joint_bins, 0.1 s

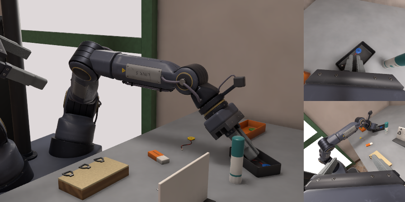R joints 15 -1 -11 79 43 103 109, 384 -276 233, 23 85 -47, 83 -42 -35, 110. L joints -48 70 -72 55 -136 -42 0, 742 31 25, 71 2 -71, 3 -100 0, 10. Torso joints 280. Camera 936 -723 340, -51 82 -25, 85 53 1

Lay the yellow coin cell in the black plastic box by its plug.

128 128 128 128 128 128 128 255 127 124 129 130 128 128 122 23 128
